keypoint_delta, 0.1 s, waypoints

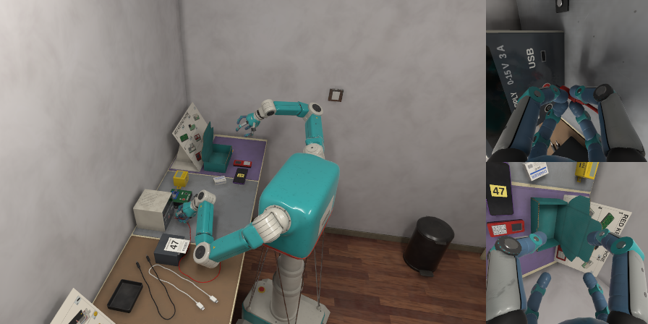R 14 989 1684, -64 74 22, -47 -60 65, 69, tips 0 -42 123, 41 0 123, 0 41 123, -41 0 123. L -305 1272 1272, -70 70 11, 60 50 62, 8, tips 0 14 122, 7 0 118, 0 -7 118, -13 0 122. Base. Camera 1319, 1 59 81, 100 -2 0

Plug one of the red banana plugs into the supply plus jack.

R500500501503502495498497501t500499500i501500500m500501500r500500500 L499498499494497494504505504t500493497i497500499m500502499r511500494 B500500500
